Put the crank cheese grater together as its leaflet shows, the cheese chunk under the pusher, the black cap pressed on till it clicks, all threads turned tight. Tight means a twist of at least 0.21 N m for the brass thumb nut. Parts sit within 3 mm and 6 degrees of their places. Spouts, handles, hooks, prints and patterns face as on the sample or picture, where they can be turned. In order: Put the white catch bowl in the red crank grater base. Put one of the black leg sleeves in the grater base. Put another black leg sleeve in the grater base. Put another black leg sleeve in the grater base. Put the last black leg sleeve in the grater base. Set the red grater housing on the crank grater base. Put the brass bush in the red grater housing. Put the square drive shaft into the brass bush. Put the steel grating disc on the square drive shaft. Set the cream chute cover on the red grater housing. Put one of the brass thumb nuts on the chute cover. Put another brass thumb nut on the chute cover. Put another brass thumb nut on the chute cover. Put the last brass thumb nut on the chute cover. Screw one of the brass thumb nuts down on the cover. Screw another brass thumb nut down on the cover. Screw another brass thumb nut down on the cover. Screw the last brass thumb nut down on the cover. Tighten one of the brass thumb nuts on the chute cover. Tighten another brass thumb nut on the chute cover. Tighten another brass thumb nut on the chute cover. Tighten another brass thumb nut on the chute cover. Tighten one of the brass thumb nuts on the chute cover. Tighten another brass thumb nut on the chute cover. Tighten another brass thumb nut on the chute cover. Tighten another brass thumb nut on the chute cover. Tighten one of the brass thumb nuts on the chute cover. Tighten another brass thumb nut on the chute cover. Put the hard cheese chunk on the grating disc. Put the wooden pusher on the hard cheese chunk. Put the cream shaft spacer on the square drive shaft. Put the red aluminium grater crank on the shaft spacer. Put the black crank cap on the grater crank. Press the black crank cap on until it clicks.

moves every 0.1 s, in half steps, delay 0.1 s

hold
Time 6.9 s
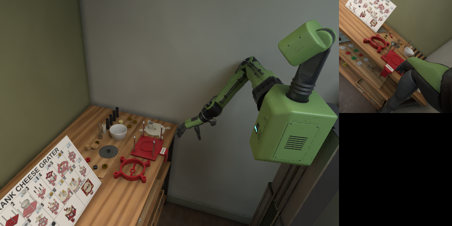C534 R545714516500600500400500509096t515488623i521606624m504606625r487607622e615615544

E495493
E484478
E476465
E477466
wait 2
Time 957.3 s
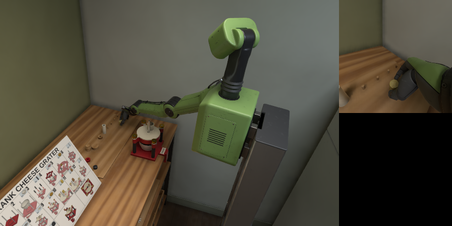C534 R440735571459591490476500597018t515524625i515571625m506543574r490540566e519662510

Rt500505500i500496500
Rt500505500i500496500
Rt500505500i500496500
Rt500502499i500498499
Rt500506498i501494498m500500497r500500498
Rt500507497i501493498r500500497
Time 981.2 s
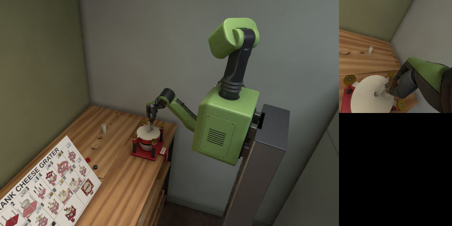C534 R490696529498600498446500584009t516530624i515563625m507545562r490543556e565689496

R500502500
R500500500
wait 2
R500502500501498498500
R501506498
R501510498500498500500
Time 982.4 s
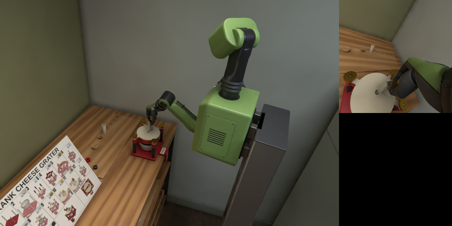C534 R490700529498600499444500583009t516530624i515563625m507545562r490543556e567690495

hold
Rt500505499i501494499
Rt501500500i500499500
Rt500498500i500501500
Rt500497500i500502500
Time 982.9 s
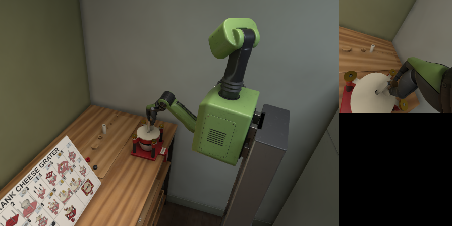C534 R490700529498600499444500583010t515529625i515564626m507545562r490543556e567690495

Rt500497500i500504500
Rt500494500i500507500m500499503r500499502
Rm500499507r500498506
Rm500498507r500497507
Rm500499507r500498506
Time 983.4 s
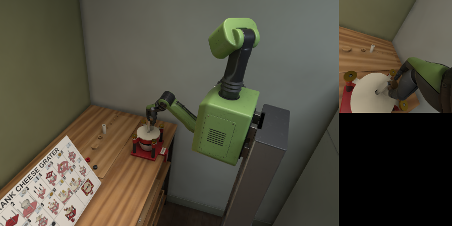C534 R490700529498600499444500583020t515522625i515572626m507544567r490541560e567690495

Rm500500505r500499504
Rr500500503
hold
R502494501m500500501
R502482501500502500500
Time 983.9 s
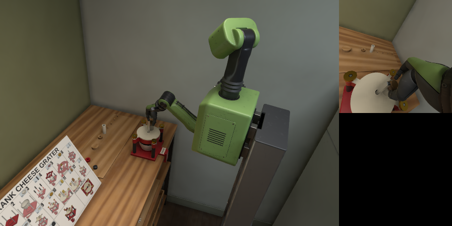C534 R490700529498600499444500583021t515522625i515572626m507543573r490540565e567690495

R504470506500506500500
R503460512500512500500
R484460522498514504500
R454466533495514511500
R432474537494514515500
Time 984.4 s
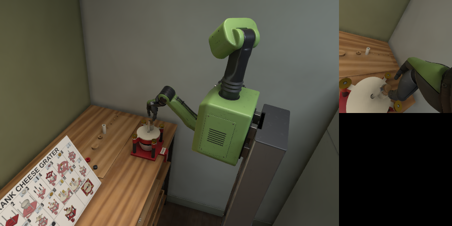C534 R488691533496600499451499587021t515521625i515572626m507543574r490540566e559687500

R429476535494512515500
R438478528495508513500
R455482520498506510500
R474488511500502506500
R490494504
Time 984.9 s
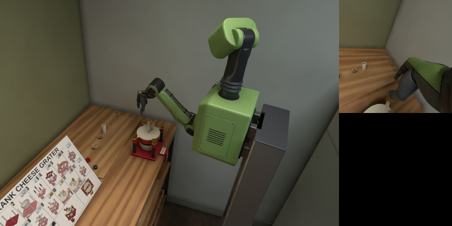C534 R472686540485599495459498591021t515521625i515572626m507543574r490540566e546683503

hold
hold
R500502500500502500500
R500500500 B500500501
R501500498500500500500 B500500511
B500500528
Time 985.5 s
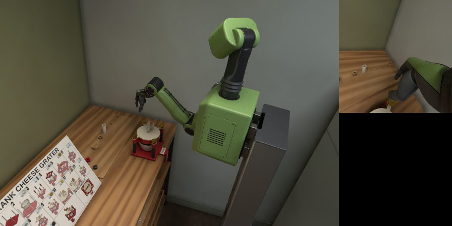C534 R471685540484599495459498591021t515521625i515572626m507543574r490540566e545683503

B500500543
R496500498 B500500546
R496500498 B500500538
B500500520
hold
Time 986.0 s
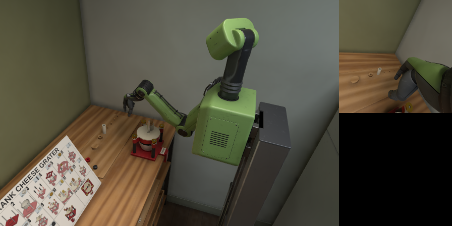C534 R454686525485599492447498585021t515521625i515572626m507543574r490540566e534683499

R505500503
hold
hold
hold
hold
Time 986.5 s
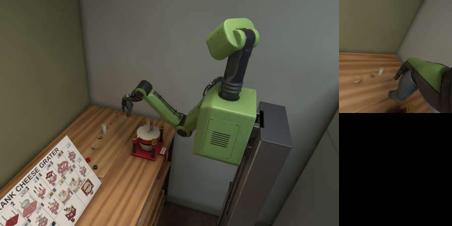C534 R455686526485599493447498585021t515521625i515572626m507543574r490540566e535683499

hold
R488506509t500499500i500501500
R473514519499502502500
R455524529498504503500
R442530538497504505500
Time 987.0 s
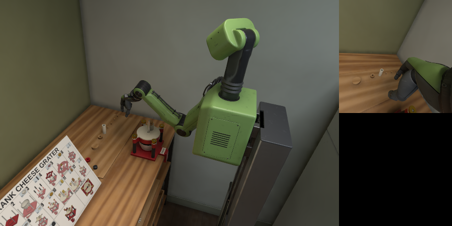C534 R452687528484598492447498585022t515521625i515573626m507543574r490540566e533682499

R434540544496506507500
R431546550495506509500
R432550548497506510500
R436552545497506510500
R443554541496506507500
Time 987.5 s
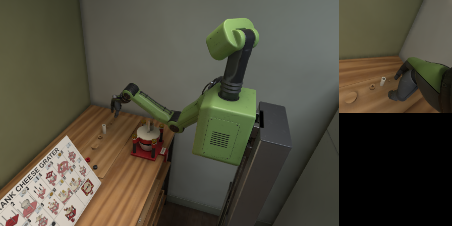C534 R433699540478597489452499588023t515521625i515573626m507543574r490540566e522676500

R450554538496504507500
R455554532497504510500
R462554529497506510500
R472550520496504507500
R482546515497502505500
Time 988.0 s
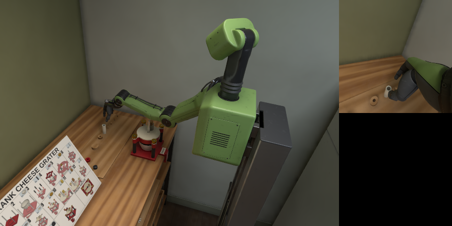C534 R420714548471595485456500590023t515521625i515573626m507543574r490540566e512668501

R491540507
R498532503
R502520501
hold
hold
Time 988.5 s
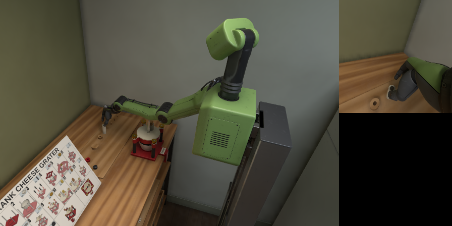C534 R418722549469594484456500590023t515521625i515573626m507543574r490540566e510666501

hold
hold
R500510496500498500500
R501520491501496498500
R501524491
R500520496500498500500
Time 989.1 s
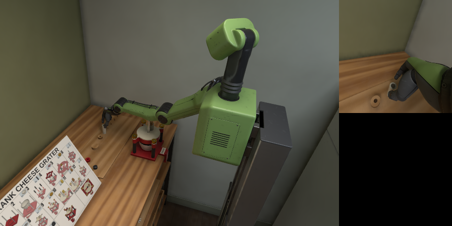C534 R419726548470594484454500589023t515521625i515573626m507543574r490540566e510666501

R500516500
R500510500
R500504500
hold
hold
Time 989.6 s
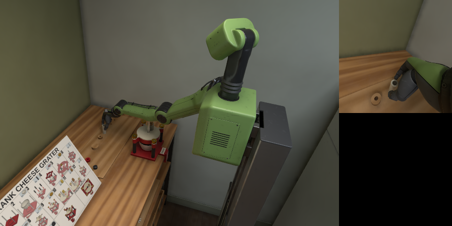C534 R419728548470594484454500589023t515521625i515573626m507543574r490540566e509666501

Rt500505500i500494500
Rt500506500i500493500
Ri500493500
Rt500505500i500493500
Rt499504500i500493500
Rt499504500i500493500
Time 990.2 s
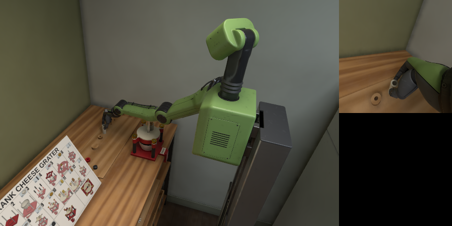C534 R419728548470594484454500589010t515528625i515563626m507543574r490540566e509666501

Rt500501500i500496499
Rt501505499i501493498
Rt502510497i502490496m500500497r500500497
Rt501513496i502488496
Ri502489496m500500497r500500497
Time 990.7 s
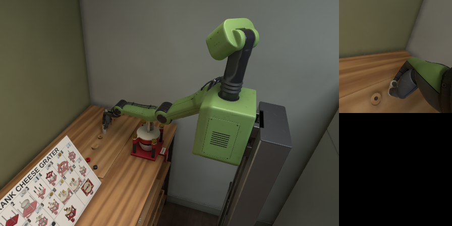C534 R419728548470594484454500589008t515529625i516560625m507543572r490540564e509666501

Rt501513497i502488497m500500497r500500497
Rm500500497
Rm500500497r500500497
hold
R500494500t503512497m500500497r500501497
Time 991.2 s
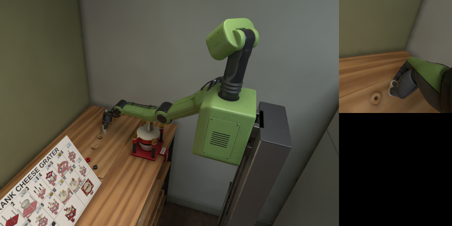C534 R419728548470594484454500589007t514530624i516561626m507543568r490540559e509666501

R500488500
R500480500i501487496m500500497r500501498
R500474500
R499460497500502500500
R501448491i502488496m500501498r500501499
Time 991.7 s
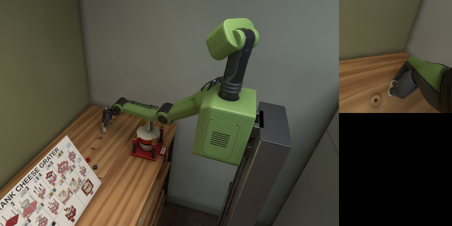C534 R419722548470594484455500589007t515530624i515561626m507543564r490541557e511667501

R505440475502498501500
R510440460502494501500
R517444447503492499500
R525444443501492498500
R532446438501492498500
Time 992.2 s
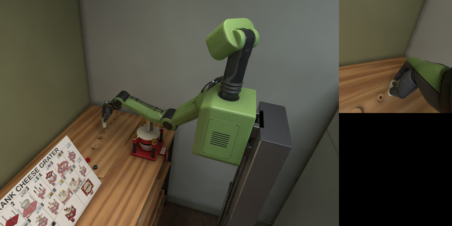C534 R423706538471594485451499587008t515530624i515561626m507544563r490542556e518675497

R538446436500492500500
R546446434500492500500
R553446431500492500500
R560448431500492500500
R562452435500492500500
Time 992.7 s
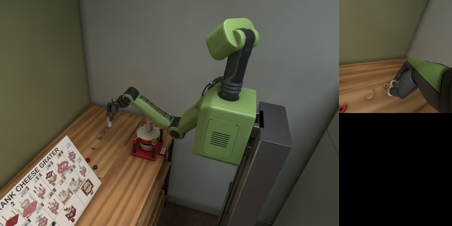C534 R436692521471594484445498583008t515530624i515561626m507544563r490542556e527683492

R560458443500494500500
R555466451500494500500
R541476462
R528484472498496499500
R514492485
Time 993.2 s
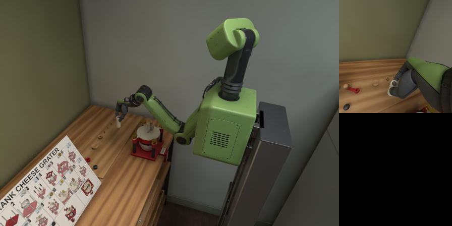C534 R450684509471594483441497581008t515530624i515561626m507544563r490542556e534687488

hold
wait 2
R500500500
hold
R500500500500500500500
hold
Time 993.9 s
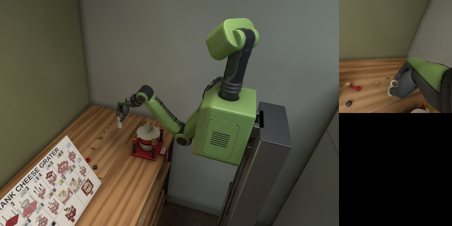C534 R450683509472594482441497581008t515530624i515561626m507544563r490542556e534687487

B500500499
B500500490
B500500473
R502500501 B500500454
B500500442
R504498502 B500500437
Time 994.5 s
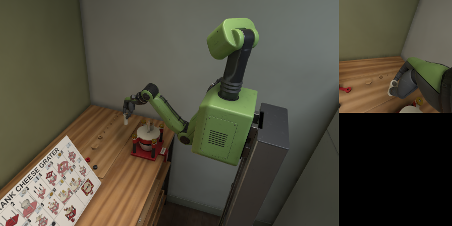C534 R462684522470594486451497587008t515530624i515561626m507544563r490542556e542687491

B500500439
B500500447
B500500462
B500500481
R498500499
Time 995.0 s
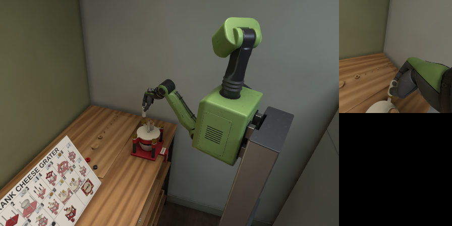C534 R481683538468594491466497594008t515530624i515561626m507544563r490542556e555687494

hold
R498500499
hold
hold
R504490491500498500500
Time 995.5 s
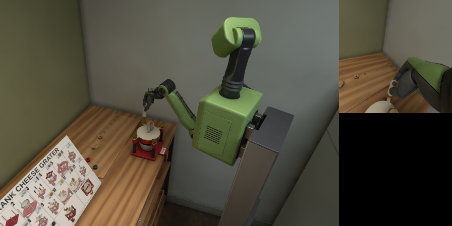C534 R480683538468594491466497594008t515530624i515561626m507544563r490542556e554687494

R508480479
R512470468500496500500
R517464459500494500500
R523460450499492502500
R526462447499492502500
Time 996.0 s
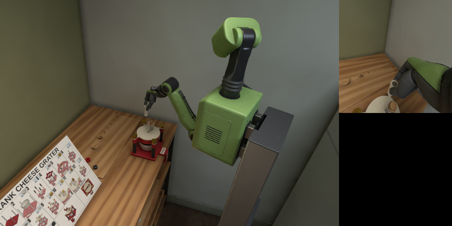C534 R484675529468594490462497592008t515530624i515561626m507544563r490542556e553687491

R522482454498492499500
R514506469497494497500
R508524484
R503528495
R500518500
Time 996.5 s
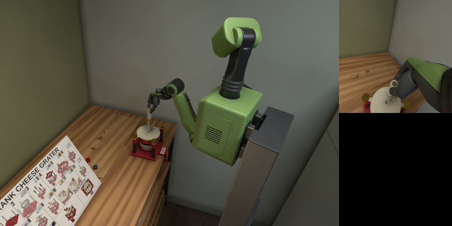C534 R488677522469594487458499591008t515530624i515561626m507544563r490542556e555690487

hold
hold
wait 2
R500504500499500498500
R498508499499498498500
R498510499
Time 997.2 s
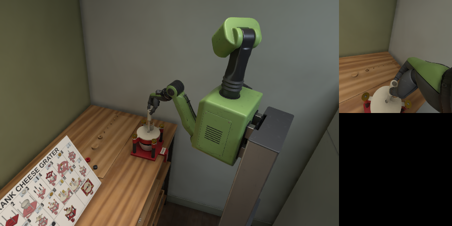C534 R488678522470594486458500591008t515530624i515561626m507544563r490542556e555690486

R501508498
R501508498
R500506500
R500504500
hold
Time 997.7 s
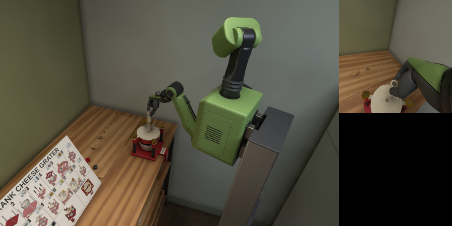C534 R488680521470594486457500590008t515530624i515561626m507544563r490542556e557691485

R500500500
hold
Rt503512497r500501500
hold
hold
R500508500
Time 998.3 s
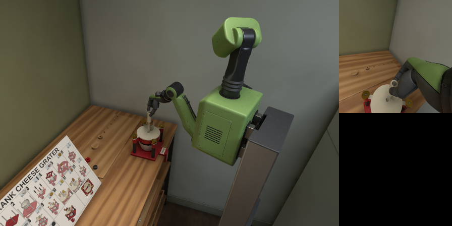C534 R488680521470594486457500590008t516529625i515560626m507544563r490543556e557691485

R502518499
R502534499
R500546500501498502500
R500552500
R501552498500498500500
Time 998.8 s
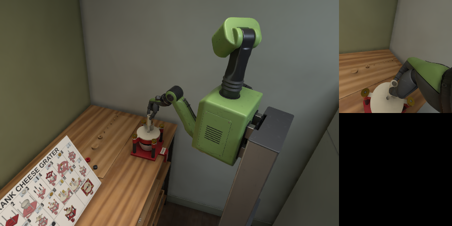C534 R488688521470594487456499590008t517529625i515560626m507544563r490543556e564693480

R500548500
R500542500
R500528500
R500516500
hold
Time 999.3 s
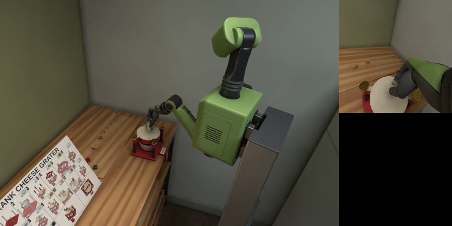C534 R488699521470594486456499590008t517529625i515560626m507544563r490543556e569694477

hold
R500500500
hold
Rt500509497i501491497
Rt500503499i500497499
Rt500499500i500501500
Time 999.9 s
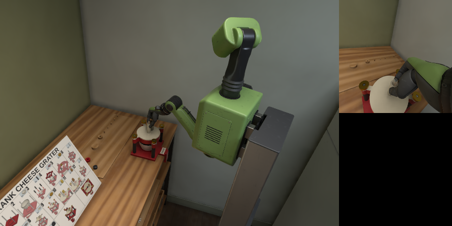C534 R488699521470594486456499590008t516529624i515561626m507544563r490543556e569694477

Rt501498500i500502500
Rt501497500i500503500
Rt500496500i499504500
Rt499492500i499510500m500500504r500498504
Rt499496500i500508499m500499504r500499505
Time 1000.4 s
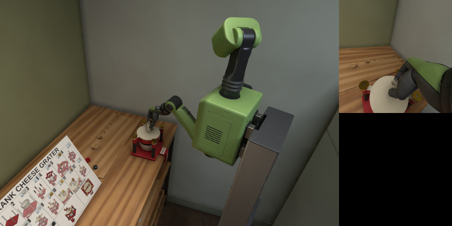C534 R488699521470594486456499590017t516523624i515567626m507544563r490543557e569694477

Rt499498500m499499508r500499505
Rm499500506r500499505
R500498500m500500506r500499505
R502490501m500500502r500499504
R506478502500502500500i500499500m500500502
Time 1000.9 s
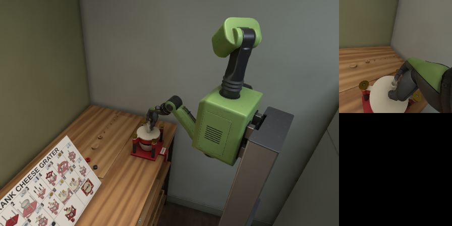C534 R488699521470594486456499590022t516521624i515572625m506543572r490541565e569694477

R517470506500506500500m500500502
R523466514500510500500
R516454519500510500500
R503444519500510500500
R494450517
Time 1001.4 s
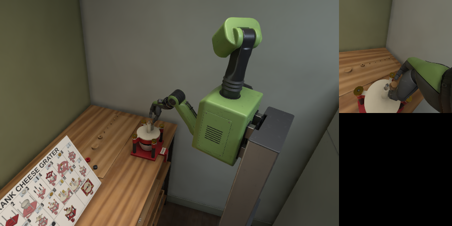C534 R492689525469594489463499593021t516521624i515572625m506543574r490540566e568693483

R491464512500504500500
R495480505
hold
R500498500
hold
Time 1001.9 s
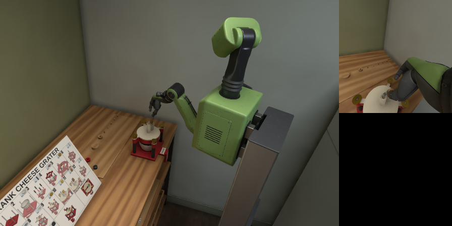C534 R491682527469594489465499594021t516521624i515572625m506543574r490540566e562691488

hold
B500500505
B500500513
B500500524
B500500533
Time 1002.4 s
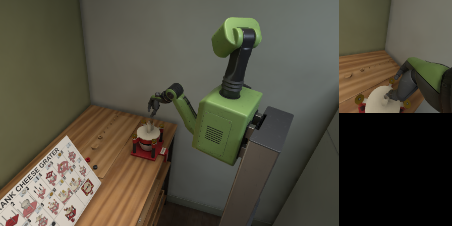C534 R487683524469594488462499592021t516521624i515572625m506543574r490540566e559691488

R496500499 B500500543
B500500551
R499500497 B500500558
B500500564
R499500497500498500500 B500500571
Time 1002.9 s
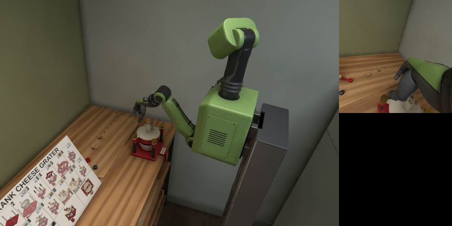C534 R468683506472594482444499583021t516521624i515572625m506543574r490540566e546691485

B500500575
B500500579
B500500581
R500500500500500500500 B500500582
B500500582
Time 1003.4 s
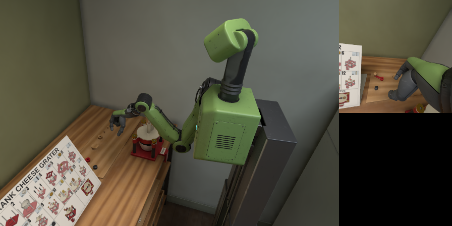C534 R446683474478594475422499563021t516521624i515572625m506543574r490540566e527691476

B500500582
B500500580
B500500576
B500500571
B500500565
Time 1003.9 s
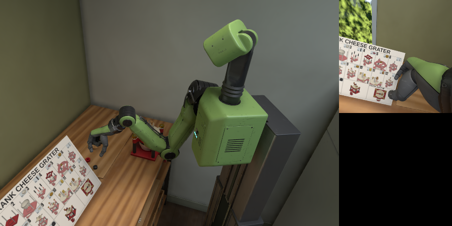C534 R435683437486594470408499538021t516521624i515572625m506543574r490540566e512691462

B500500558
B500500551
R501498502 B500500543
B500500534
B500500525
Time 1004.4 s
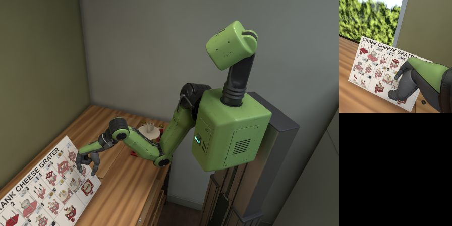C534 R433682413492594468402499521021t516521624i515572625m506543574r490540566e504691452

B500500515
R501500502500500500500
hold
hold
hold
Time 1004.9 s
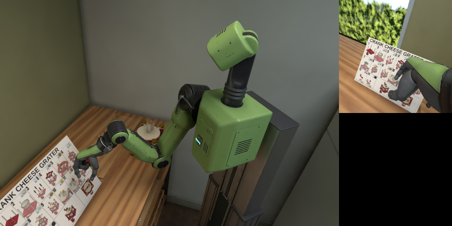C534 R434682410493594468402499518021t516521624i515572625m506543574r490540566e504691451

hold
R500500500t500499500i500502500
R501504510499506498500t500497500i500503500
R503506522499512496500i500503500
R504510534499518496500
R505514544498524494500
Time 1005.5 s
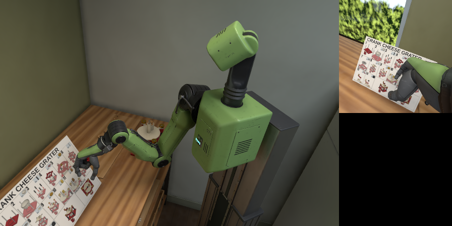C534 R434683413492594468403500524025t515519624i515575625m506543574r490540566e504691455

R506516555496530495500
R505514559496534495500
R504514561498534494500
R498514563501536496500
R488516564501536496500
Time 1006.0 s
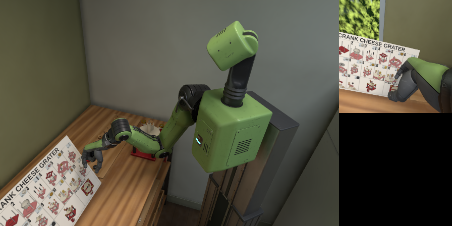C534 R435687428488594469414506551026t515519624i515575625m506543574r490540566e505688470

R479516563501536498500
R471518563503536497500
R465518565505536496500
R460516567505536496500
R458514569506534498500
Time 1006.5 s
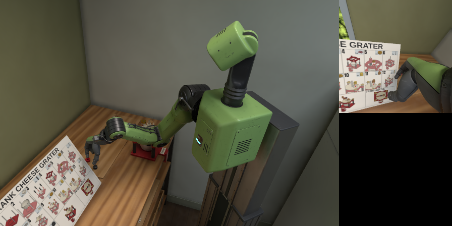C534 R428692445481595476436507576026t515519624i515575625m506543574r490540566e500683480

R459512571506534500500
R460508575506536500500
R462506576507536502500
R465502577505536503500
R469502578506536505500
